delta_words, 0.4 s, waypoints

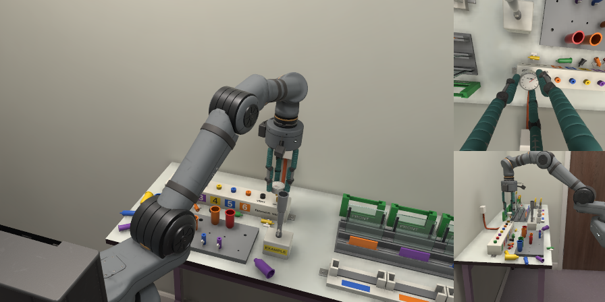R 165 698 1019, -2 100 -1, -87 -2 -49, 44. Base. Camera 1641, 1 50 87, 100 -2 0

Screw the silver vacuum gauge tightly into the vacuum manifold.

R right 12 down 7 away 13 tipaway 1 tipright 1 close 11
